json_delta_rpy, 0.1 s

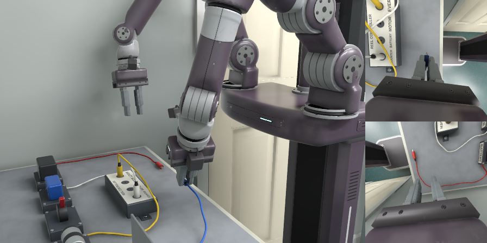R 414 -214 158, 0 20 -98, 100 0 0, 28. L 399 91 62, -8 -45 -89, -99 17 0, 12. Base. Camera 750 791 418, -43 -86 -27, -89 45 -1

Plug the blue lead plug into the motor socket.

{"left": {"position": {"x": 1.3, "y": -10.1, "z": 7.4}, "rotation": {"roll": 5.2, "pitch": -1.8, "yaw": -4.8}, "grip": 0.00}}
